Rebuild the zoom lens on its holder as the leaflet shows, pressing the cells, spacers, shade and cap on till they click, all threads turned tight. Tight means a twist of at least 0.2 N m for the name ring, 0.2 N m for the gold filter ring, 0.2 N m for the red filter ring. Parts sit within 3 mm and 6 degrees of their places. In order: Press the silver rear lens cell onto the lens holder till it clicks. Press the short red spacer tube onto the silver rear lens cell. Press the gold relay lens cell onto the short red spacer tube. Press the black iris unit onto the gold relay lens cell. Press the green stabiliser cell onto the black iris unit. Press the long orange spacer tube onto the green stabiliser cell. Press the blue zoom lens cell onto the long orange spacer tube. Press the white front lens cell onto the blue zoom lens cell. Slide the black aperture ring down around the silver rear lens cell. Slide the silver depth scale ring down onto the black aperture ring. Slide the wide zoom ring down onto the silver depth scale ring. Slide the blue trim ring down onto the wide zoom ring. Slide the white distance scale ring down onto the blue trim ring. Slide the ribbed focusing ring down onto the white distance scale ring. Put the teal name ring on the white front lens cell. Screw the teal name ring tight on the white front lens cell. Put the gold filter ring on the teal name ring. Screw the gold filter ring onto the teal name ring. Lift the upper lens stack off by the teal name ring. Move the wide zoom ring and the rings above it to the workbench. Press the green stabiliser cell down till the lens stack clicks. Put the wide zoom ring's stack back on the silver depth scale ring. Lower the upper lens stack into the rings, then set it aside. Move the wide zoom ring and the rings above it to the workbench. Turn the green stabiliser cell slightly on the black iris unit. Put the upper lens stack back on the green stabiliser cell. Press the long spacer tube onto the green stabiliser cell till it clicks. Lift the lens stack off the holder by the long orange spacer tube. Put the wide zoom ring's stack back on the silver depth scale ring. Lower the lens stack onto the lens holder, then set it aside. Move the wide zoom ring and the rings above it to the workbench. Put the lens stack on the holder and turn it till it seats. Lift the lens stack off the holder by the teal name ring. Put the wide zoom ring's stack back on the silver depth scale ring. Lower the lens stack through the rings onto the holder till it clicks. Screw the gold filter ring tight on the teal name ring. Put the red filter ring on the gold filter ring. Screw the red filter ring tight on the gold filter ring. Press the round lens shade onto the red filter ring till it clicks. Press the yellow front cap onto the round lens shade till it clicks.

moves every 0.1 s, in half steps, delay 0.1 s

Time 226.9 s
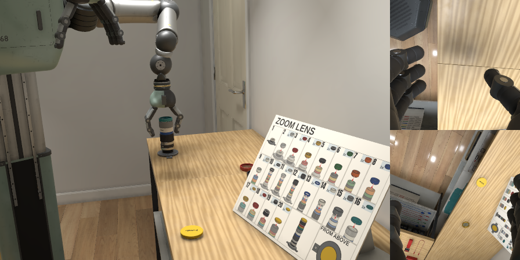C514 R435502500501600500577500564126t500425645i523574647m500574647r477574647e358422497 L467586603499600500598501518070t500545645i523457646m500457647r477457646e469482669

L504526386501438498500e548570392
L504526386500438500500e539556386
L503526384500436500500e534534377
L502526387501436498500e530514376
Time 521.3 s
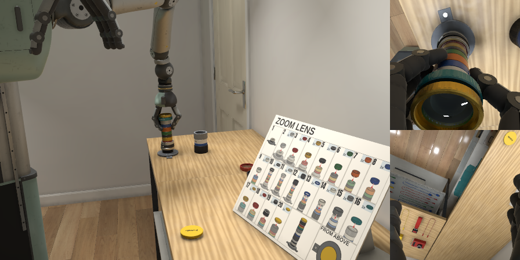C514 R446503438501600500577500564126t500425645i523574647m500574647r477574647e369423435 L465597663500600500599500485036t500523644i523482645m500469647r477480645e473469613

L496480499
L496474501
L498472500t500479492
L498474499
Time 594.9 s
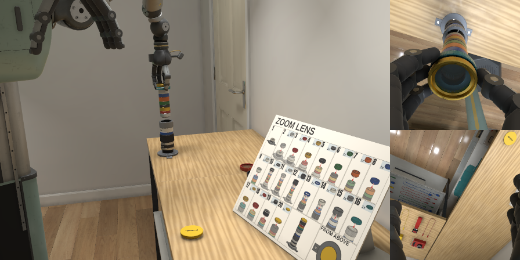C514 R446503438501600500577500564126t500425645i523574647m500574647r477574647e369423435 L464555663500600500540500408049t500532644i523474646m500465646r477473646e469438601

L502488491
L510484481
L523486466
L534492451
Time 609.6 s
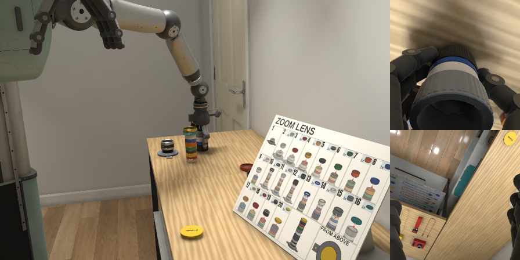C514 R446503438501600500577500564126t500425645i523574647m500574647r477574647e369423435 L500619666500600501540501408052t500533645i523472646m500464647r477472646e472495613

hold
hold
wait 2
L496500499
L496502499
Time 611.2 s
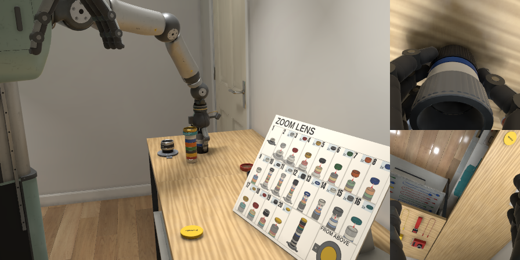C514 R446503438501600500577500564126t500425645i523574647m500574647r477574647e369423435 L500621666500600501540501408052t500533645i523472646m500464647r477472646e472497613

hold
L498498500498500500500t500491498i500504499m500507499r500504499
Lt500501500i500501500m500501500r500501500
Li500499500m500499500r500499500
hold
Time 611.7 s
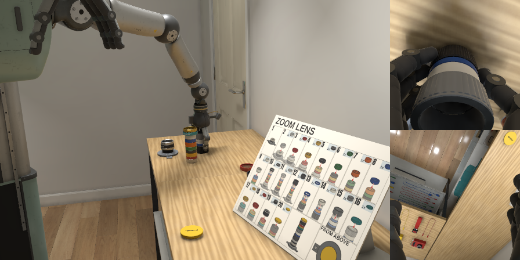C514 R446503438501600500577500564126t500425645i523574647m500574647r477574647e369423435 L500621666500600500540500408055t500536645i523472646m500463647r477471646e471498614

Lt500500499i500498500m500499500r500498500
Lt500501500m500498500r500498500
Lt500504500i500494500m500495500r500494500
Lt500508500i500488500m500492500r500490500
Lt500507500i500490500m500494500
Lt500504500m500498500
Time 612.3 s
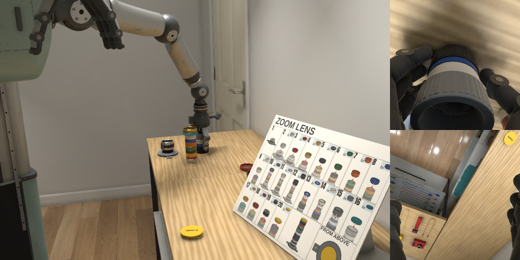C514 R446503438501600500577500564126t500425645i523574647m500574647r477574647e369423435 L500621666500600500540500408066t500540645i523463647m500457647r477464646e471498614

Lm500501500r500497500
Lt500502500i500498500m500501500r500497500
Lt500505500i500495500m500497500r500494500
Lt500505500i500495500m500497500
Lm500498500
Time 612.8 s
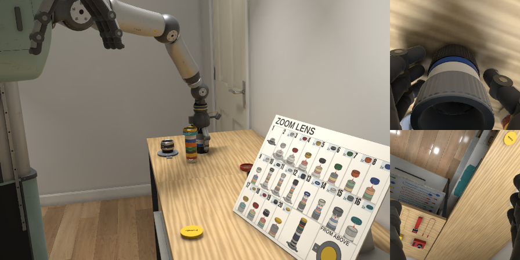C514 R446503438501600500577500564126t500425645i523574647m500574647r477574647e369423435 L500621666500600500540500408072t500545645i523457646m500455647r477457646e471498614

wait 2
L498496499t500502500i500498500r500498500
L498484499t500503500i500497500m500498499r500497500
L496468499
L496448501m500498500
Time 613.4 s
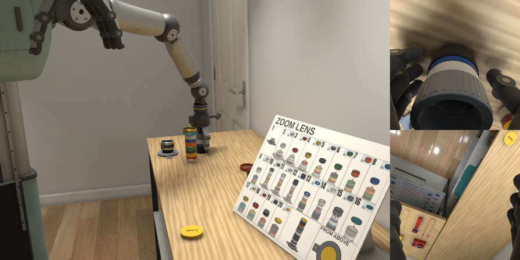C514 R446503438501600500577500564126t500425645i523574647m500574647r477574647e369423435 L500620666500600500539500408077t500548645i523454646m500454647r477453646e472497614

L496434501
L498424500
L498422499
L498422499
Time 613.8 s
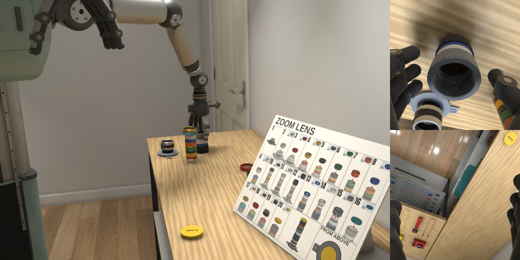C514 R446503438500600500577500564126t500425645i523574647m500574647r477574647e369423435 L500607666500600500539500408080t500550645i523452646m500451647r477452646e475483612

L495428497
L491426481498498500500
L485428462
L477440438
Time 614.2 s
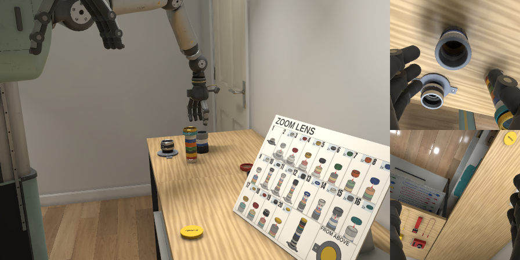C514 R446503438500600500577500564126t500425645i523574647m500574647r477574647e369423435 L499591665500600500540500408080t500550645i523452646m500452647r477452646e477468609

L472460418
L472478408
L472496410t500497500i500502500m500502500r500502500
L473510420i500501500m500501500
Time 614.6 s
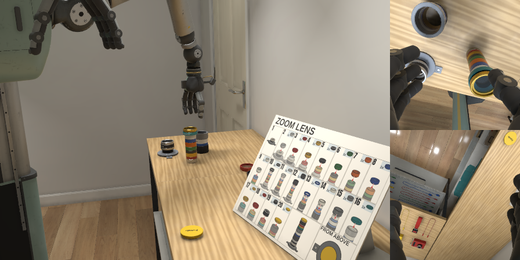C514 R446503438501600500577500564126t500425645i523574647m500574647r477574647e369423435 L494581648500600500540500408080t500550645i523452646m500452647r477452646e478451599

L478520433t500492500i500504500m500503500r500504500
L484522457t500499500i500502500r500502500
L490518476t500496500i500503500m500503500r500503500
L493510489t500502500i500501500m500501500r500500501
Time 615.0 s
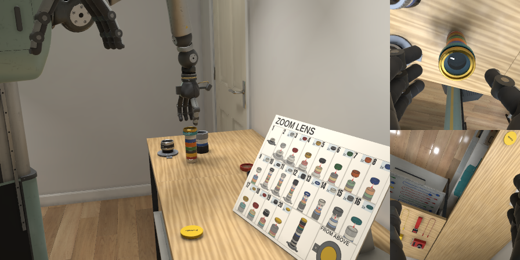C514 R446503438500600500577500564126t500425645i523574647m500574647r477574647e369422435 L490585634500600500540500408074t500545645i523455646m500454647r477455646e480447594

hold
Lr500499500
hold
L498500500t500499500m500501500r500501500
L498512500t500499500r500501500
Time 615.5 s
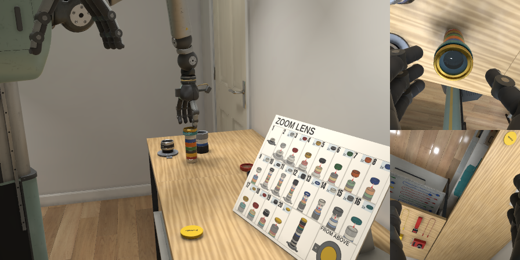C514 R446503438501600500577500564126t500425645i523574647m500574647r477574647e369422435 L490587632500600500540500408074t500546645i523455646m500455647r477455647e480448594

L498528499t500498500i500502500m500502500r500502500
L498532499i500501500m500501500r500501500
L496528501t500492500i500504500m500504500r500504500
L496520501t500497500i500503500m500503500r500503500
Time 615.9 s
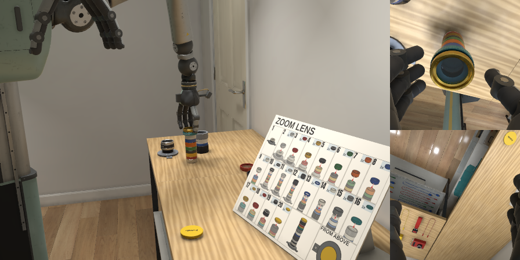C514 R446503438501600500577500564126t500425645i523574647m500574647r477574647e369423435 L490592632499600499540500408071t500545645i523456646m500456647r477456647e480452596

L496512501t500496500m500502500
Lt500487498i500508499m500507499r500507499
Lt500499500i500501500m500501500r500501500
L498498499t500493499i500504500m500505500r500505500
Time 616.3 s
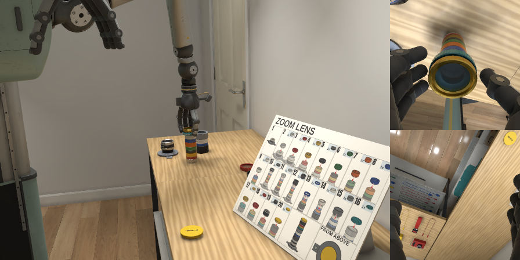C514 R446503438501600500577500564126t500425645i523574647m500574647r477574647e369422435 L490595632500600499540500408058t500537644i523462646m500461646r477461646e481454598

Lt500500501i500501501m500501501r500501501
Lt500496500i500505500m500505500r500505500
Lt500496500i500508500m500508500r500507500
Lt500496500i500506500m500500499r500506500
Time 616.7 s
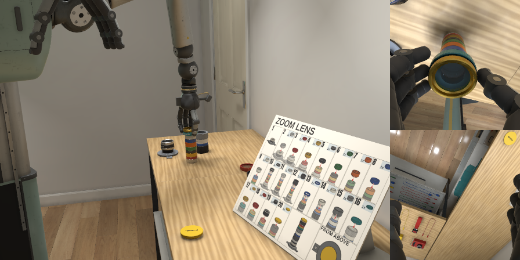C514 R446503438501600500577500564126t500425645i523574647m500574647r477574647e369422435 L490595632500600500540500408055t500535645i523464647m500462647r477463647e481454598

Lt500501500i500505500m500499500r500505500
Lt500501500i500505500r500505500
Lt500493499i500503499m500505499r500503499
Lt500482495i500507498m500511498r500508498
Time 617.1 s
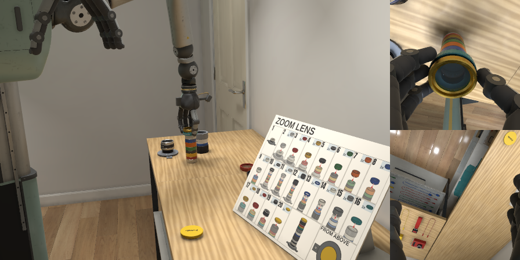C514 R446503438501600500577500564126t500425645i523574647m500574647r477574647e369423435 L490595632500600500540500408055t500534645i523471646m500462647r477471647e481454598

Lt500472491i500512497m500516497r500512496
Lt500473491i500513497r500513497
Lt500473491i500513497m500518497r500515496
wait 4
L496490501
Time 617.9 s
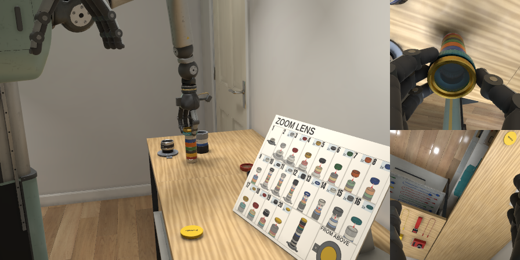C514 R446503438501600500577500564126t500425645i523574647m500574647r477574647e369422435 L490595632500600500540500408049t500531644i523473646m500464646r477471646e481454598

L496480501
L495466503
L491454506
L487438513
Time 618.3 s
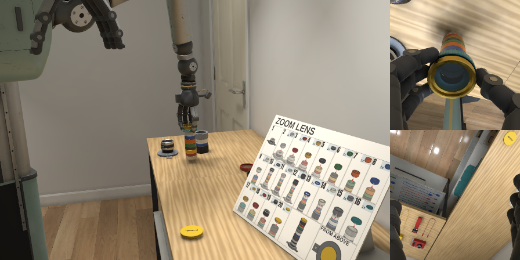C514 R446503438500600500577500564126t500425645i523574647m500574647r477574647e369422435 L489591632500600500540500408049t500531644i523473646m500464646r477471646e480452596

L476430522
L465438535
L454450550
L445466562
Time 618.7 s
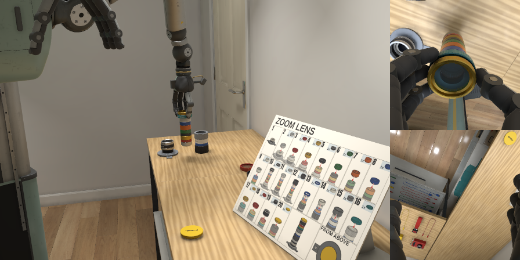C514 R446503438500600500577500564126t500425645i523574647m500574647r477574647e369422435 L484578638500600500540500408049t500531644i523473646m500464646r477471646e478444593

L439480570
L437492571
L440500568
L447506556
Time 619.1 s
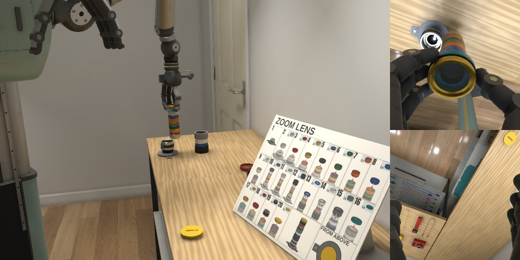C514 R446502438501600500577500564126t500425645i523574647m500574647r477574647e369422435 L472575654499600499540500408049t500531644i523473646m500464646r477471646e477447599

L459510543
L475510526
L485508514
L493504504
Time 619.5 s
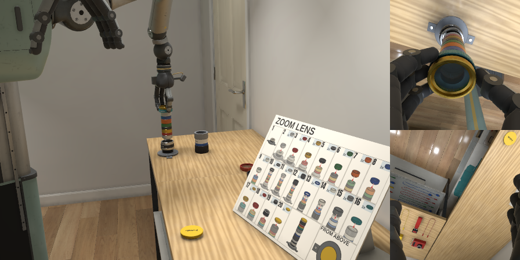C514 R446502438501600500577500564126t500425645i523574647m500574647r477574647e369423435 L465578662499600499540500408049t500531644i523473646m500464646r477471646e475456606

hold
hold
hold
L498500499
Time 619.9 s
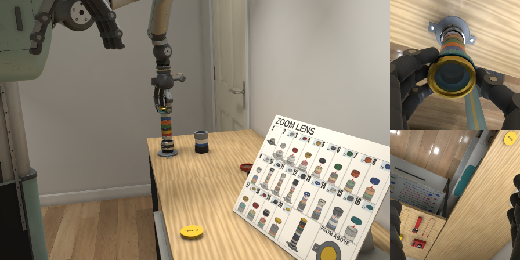C514 R446503438500600500577500564126t500425645i523574647m500574647r477574647e369423435 L464579662500600500540500408049t500531644i523473646m500464646r477471646e475457606

L498504499
hold
hold
hold
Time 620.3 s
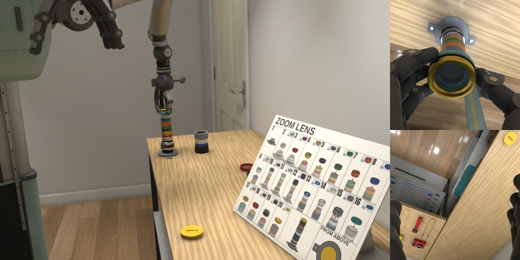C514 R446503438501600500577500564126t500425645i523574647m500574647r477574647e369423435 L464580662500600499540500408049t500531644i523473646m500464646r477471646e475457607

L496496501
L496500501
L496504499
L498506499
L498506500
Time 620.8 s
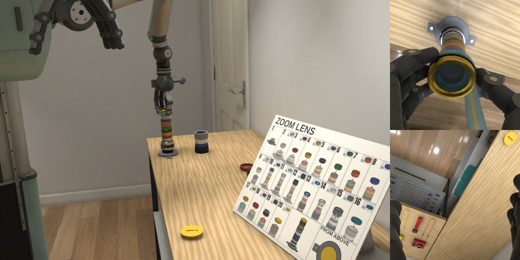C514 R446503438501600500577500564126t500425645i523574647m500574647r477574647e369423435 L464581662500600499540500408049t500531644i523473646m500464646r477471646e475458607

L496506501
L496506501
hold
hold
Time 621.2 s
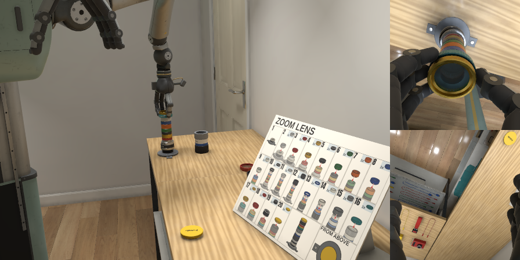C514 R446503438501600500577500564126t500425645i523574647m500574647r477574647e369423435 L464583662500600499540500408049t500531644i523473646m500464646r477471646e475460608

hold
hold
L497498503
L495498505
L495498503
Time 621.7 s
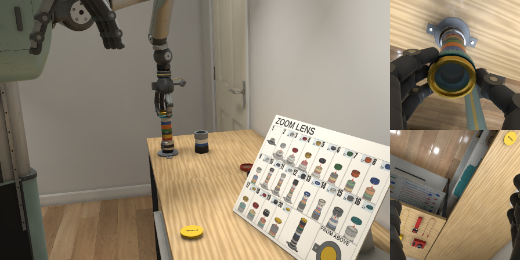C514 R446503438501600500577500564126t500425645i523574647m500574647r477574647e369423435 L464584662500600500540500408049t500531644i523473646m500464646r477471646e475460608

L496498501
hold
hold
hold
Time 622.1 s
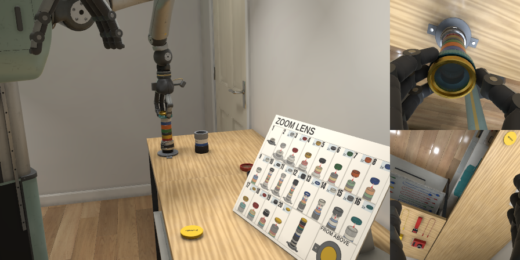C514 R446503438501600500577500564126t500425645i523574647m500574647r477574647e369423435 L464584663500600499540500408049t500531644i523473646m500464646r477471646e475461608

L498498500
L496502501
L496504499
L498496500
hold
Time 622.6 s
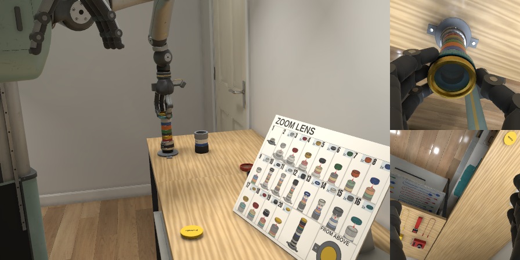C514 R446503438501600500577500564126t500425645i523574647m500574647r477574647e369423435 L464585663500600500540500408049t500531644i523473646m500464646r477471646e475461608

hold
L496496501
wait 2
L496494499
L493492497502500500500
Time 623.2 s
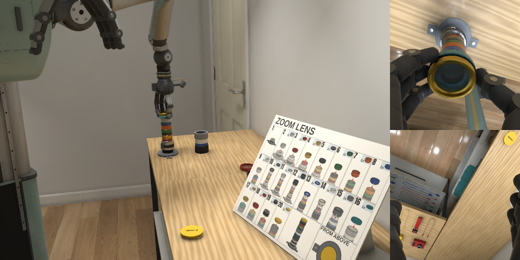C514 R446503438500600500577500564126t500425645i523574647m500574647r477574647e369423435 L464584663500600499540500408049t500531644i523473646m500464646r477471646e475461608

hold
L493496497
hold
hold
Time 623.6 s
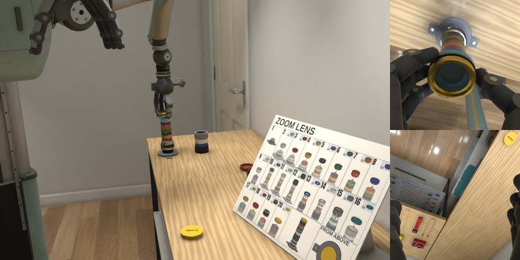C514 R446503438500600500577500564126t500425645i523574647m500574647r477574647e369423435 L464584662500600500540500408049t500531644i523473646m500464646r477471646e475460608

hold
hold
L496498501
L496502501
L498504499
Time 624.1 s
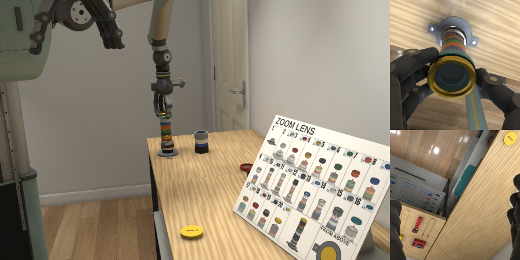C514 R446503438501600500577500564126t500425645i523574647m500574647r477574647e369423435 L464584662500600500540500408049t500531644i523473646m500464646r477471646e475461608

L496496499
L496494501
hold
hold
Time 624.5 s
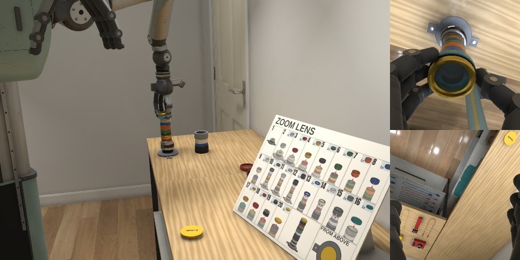C514 R446503438501600500577500564126t500425645i523574647m500574647r477574647e369423435 L464584662500600500540500408049t500531644i523473646m500464646r477472646e475461608

hold
hold
L498494499500502498500
L498492499
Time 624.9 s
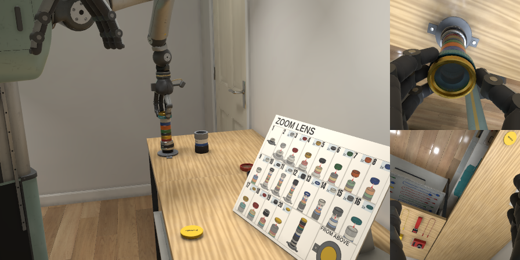C514 R446503438501600500577500564126t500425645i523574647m500574647r477574647e369423435 L464584662500600500540500408049t500531644i523473646m500464646r477472646e475461608

L498494499
L500494498
hold
hold
